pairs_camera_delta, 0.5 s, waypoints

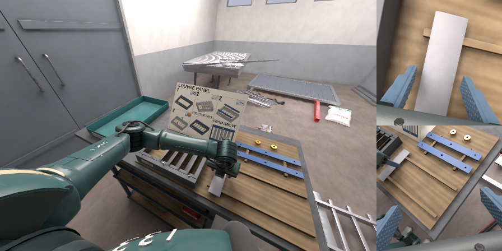R 473 144 223, -28 16 95, 93 -18 31, 110. L 144 200 545, 14 57 81, 89 28 -36, 62. Base. Camera 539, 0 -79 -61

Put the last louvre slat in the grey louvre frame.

L: position x=+2 y=+9 z=+13 grip=-25 | base forward=+0 left=+0 turn_left=+0.0
